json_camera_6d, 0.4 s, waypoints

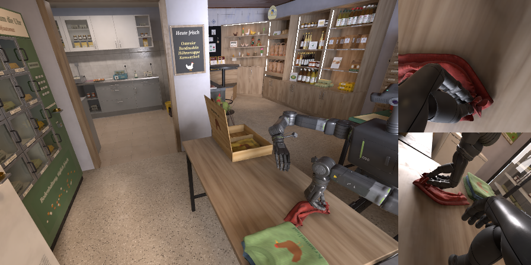R 476 193 1051, 2 99 12, -11 12 -99, 62, tips 15 8 124, 21 85 125, 4 85 125, -12 86 121, -28 88 109. L 580 336 885, 65 74 19, 73 -53 -43, 0, tips 14 -38 126, 21 -52 126, 4 -52 126, -13 -47 122, -28 -49 109. Base. Camera 1543, -6 -91 -42
{"right": {"position": [0.476, 0.193, 1.051], "rotation": [0.994, -0.009, -0.108, -0.106, 0.119, -0.987], "gripper": 0.062, "thumb": [0.015, 0.008, 0.124], "index": [0.021, 0.085, 0.125], "middle": [0.004, 0.085, 0.125], "ring": [-0.012, 0.086, 0.121], "little": [-0.028, 0.088, 0.109]}, "left": {"position": [0.580, 0.336, 0.885], "rotation": [0.210, -0.418, 0.884, 0.732, -0.532, -0.425], "gripper": 0.000, "thumb": [0.014, -0.038, 0.126], "index": [0.021, -0.052, 0.126], "middle": [0.004, -0.052, 0.126], "ring": [-0.013, -0.047, 0.122], "little": [-0.028, -0.049, 0.109]}, "base": [0.000, 0.000, 0.000]}

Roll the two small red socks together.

{"right": {"position": [0.476, 0.194, 1.050], "rotation": [0.994, -0.008, -0.108, -0.106, 0.119, -0.987], "gripper": 0.062, "thumb": [0.015, 0.007, 0.124], "index": [0.021, 0.084, 0.126], "middle": [0.004, 0.085, 0.125], "ring": [-0.012, 0.086, 0.122], "little": [-0.028, 0.088, 0.109]}, "left": {"position": [0.579, 0.337, 0.884], "rotation": [0.210, -0.418, 0.884, 0.732, -0.532, -0.425], "gripper": 0.000, "thumb": [0.018, -0.065, 0.115], "index": [0.020, -0.038, 0.120], "middle": [0.005, -0.046, 0.123], "ring": [-0.013, -0.047, 0.122], "little": [-0.028, -0.049, 0.109]}, "base": [0.000, 0.000, 0.000]}
